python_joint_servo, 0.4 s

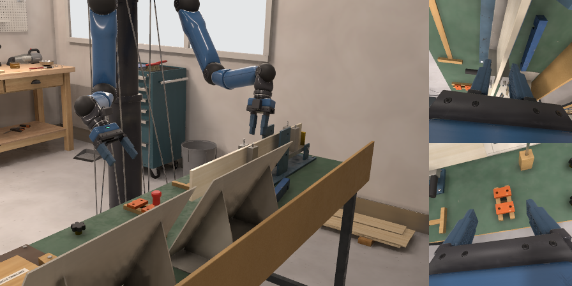R joints 42 -2 102 41 -70 123, 502 -415 163, 75 14 -64, 18 -98 0, 88. L joints -7 32 72 17 -92 -67, 656 76 204, 17 -32 -93, 97 24 9, 34. Torso joints 842. Base. Camera 1712 -1197 634, -68 68 -28, 70 72 3
right.servo_j([0.739, -0.036, 1.772, 0.711, -1.213, 2.147])
right.gripper.move(0.088)
left.servo_j([-0.129, 0.566, 1.257, 0.296, -1.605, -1.177])
left.gripper.move(0.034)
torso.move(0.842)
base.move(0.000, 0.000, 0.000)

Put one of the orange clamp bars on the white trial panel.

right.servo_j([0.655, 0.057, 1.489, 0.738, -1.023, 2.070])
left.servo_j([-0.212, 0.215, 1.819, 0.111, -1.426, -1.039])
